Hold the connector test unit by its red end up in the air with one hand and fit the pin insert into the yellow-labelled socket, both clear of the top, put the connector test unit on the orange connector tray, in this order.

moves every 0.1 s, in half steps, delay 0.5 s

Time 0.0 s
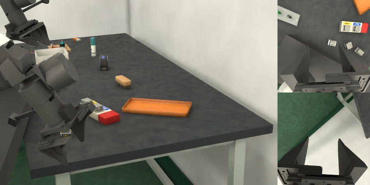C520 R458621471547587510544467584075 L410588617534594503573475437075

hold
R500498510499482502500
R500492526496456507500
R510486545495430509500
R529474563496412507500
R544468575497404503500
R549470579500402500500
R546476582500400500500
R542484584501400498500
R536490588503400497500
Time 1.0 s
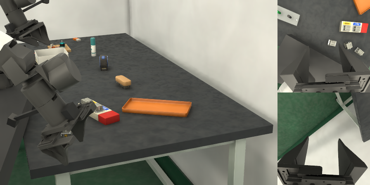C520 R458621473544589513535469588075 L410588617534594503574475437075

R534494591505402497500
R529498597507402495500
R528502601509402495500
R524506609512402492500
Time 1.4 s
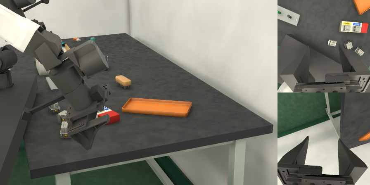C520 R466616482537589527500471596075 L410588617534594503573475437075

R519510612515402492500
R513516615516404490500
R508520619519404490500
R501522623522406489500
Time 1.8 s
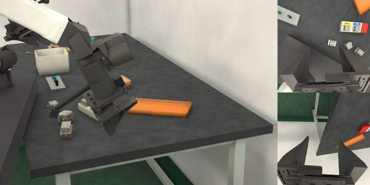C520 R474614494524588540459472586075 L410588617534594503574475437075

R495526625525406489500
R485530631526406488500
R475534630529408487500
R465538632531410487500
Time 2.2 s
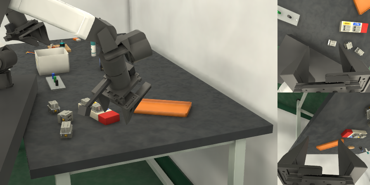C520 R481614511506585552421472555075 L410588617534594503574475437075

R458542632533414488500
R452544627533420491500
R448544616533428491500
R447542601529438493500
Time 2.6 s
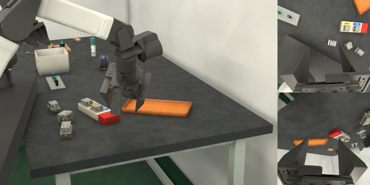C520 R484617530489581558404476515075 L410588617534594503574475437075

R448538584525448495500
R457534568521460497500
R468526554518470497500
R475522536513480500500
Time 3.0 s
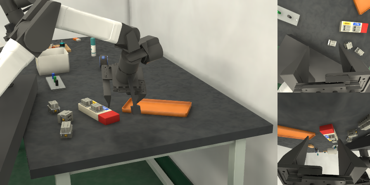C520 R481622549471575560405485473075 L410588617534594503574475437075

hold
hold
hold
R489516504
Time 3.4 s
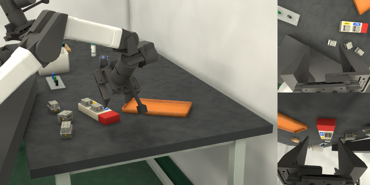C520 R476627562460570559414493450075 L410588617534594503574475437075

R481528510500498510500
R472542515496500515500
R466550519494498516500
R465552520
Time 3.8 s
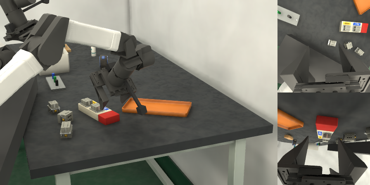C520 R473628567456568559419498441075 L410588617534594503574475437075

R472538518
R480524512498500509500
hold
hold
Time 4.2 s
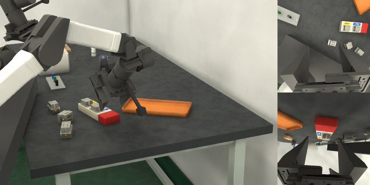C520 R472630568454567559419497441075 L410588617534594503573475437075

hold
R505506504502502504500
R512502502503504503500
R508508499502504504500
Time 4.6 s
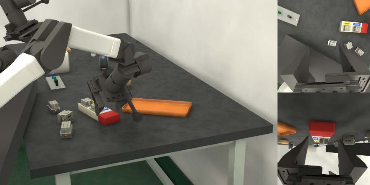C520 R469634569451567556420492440075 L410588617534594503574475437075

R499518494499504507500
R496522492498504509500
hold
hold
hold
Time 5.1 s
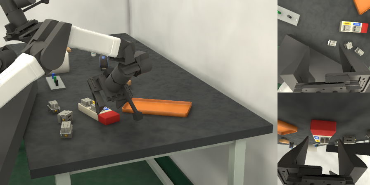C520 R470634570452567557420493441075 L410588617534594503574475437075

hold
R494538508501502506500
R492554519502502504500
R486568523500502503500
R482578519
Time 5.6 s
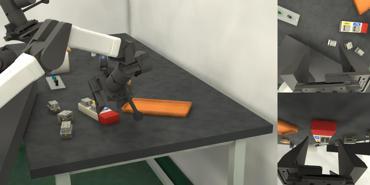C520 R470633569452566557419493441075 L410588617534594503573475437075

R474576512493500505500
R472568508
hold
R489538501
hold
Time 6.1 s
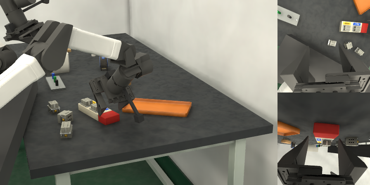C520 R471636571453566559419495442075 L410588617534594503573475437075

hold
R489524507502500504500
R487518515506500508500
hold
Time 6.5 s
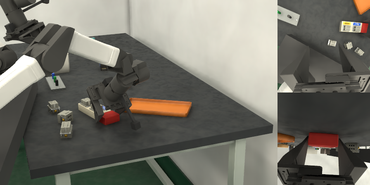C520 R468642573452566558419493441075 L410588617534594503574475437075

hold
R486520507
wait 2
R486524501499498507460
R486524501499498507460
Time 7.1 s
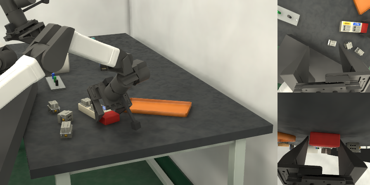C520 R468641574452565559419494441075 L410588617534594503573475437075

R486524501499498507460
R487524500501498506490
R487524500501498506490
R489524501501498506490
hold
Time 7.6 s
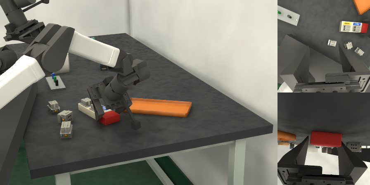C520 R468641574452564560419494441066 L410588617534594503574475437075

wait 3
R505482509504508501500
R524440518510518498500
R539402525514530493500
R554372529516540490500
R560356531517548486500
R566356534520554483500
R565378528520562483500
R558408517516570487500
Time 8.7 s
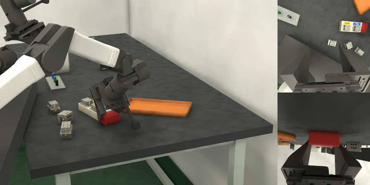C520 R468641574453564561418494442058 L410588617534594503574475437075

R553434508512578492500
R553442505511584493500
R557436503512590492500
R563422506515596489500
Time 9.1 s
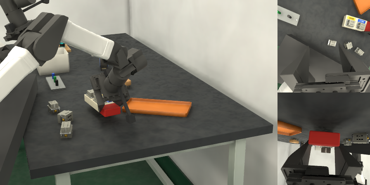C520 R472631575465564568409496458058 L410588617534594503573475437075

R566410508518598484500
R566408508520600483500
R562426500518600484500
R559450492515602489500
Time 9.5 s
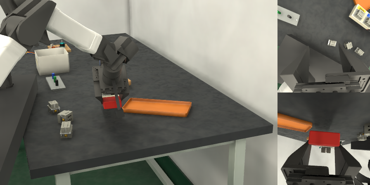C520 R474626573484565574402496483058 L410588617534594503573475437075

R555470484510604491500
R550484477508604491500
R546490473506604489500
R543496470505604488500
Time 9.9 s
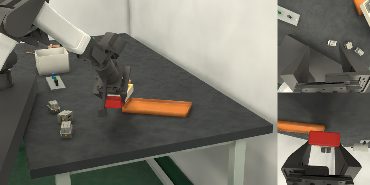C520 R478626569518568571404496528058 L410588617534594503573475437075

R541502469503602490500
R538508464500602490500
R538510467498598490500
R536504470497594487500
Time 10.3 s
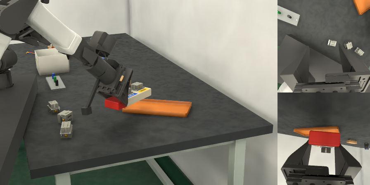C520 R482627565545570555425498566058 L410588617534594503573475437075

R535494477499586486500
R532490480498576483500
R531490484500564484500
R527490486500554484500
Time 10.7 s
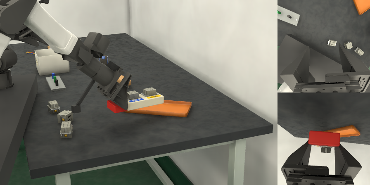C520 R484629560565570529458500591058 L410588617534594503573475437075

R523492491500542484500
R521492497499532486500
R518490500500522487500
R516488503
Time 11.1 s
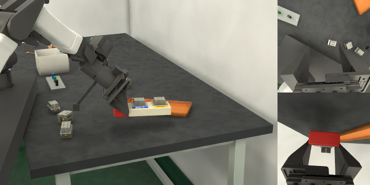C520 R488631558572569502494503600058 L410588617534594503573475437075

hold
hold
hold
hold
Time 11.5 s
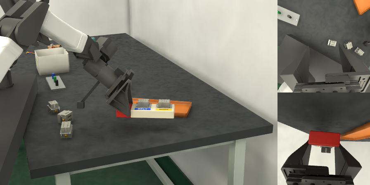C520 R490631557573567489513503599058 L410588617534594503574475437075

R513510506
R513532506500506487500
R513546506
R513552506503506487500
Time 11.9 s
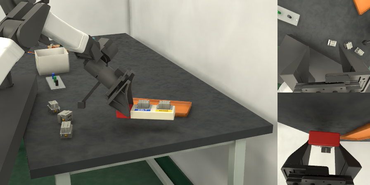C520 R491632556573567484518503598058 L410588617534594503573475437075

R513550503502506488500
R513542503
R516532506
R515528507
R507530504502504491500
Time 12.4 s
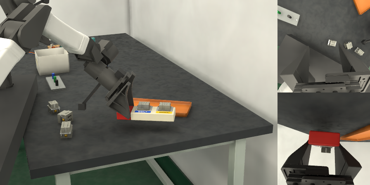C520 R491633556573567484519503598058 L410588617534594503573475437075

R500534500500502497500
R500538500
hold
hold
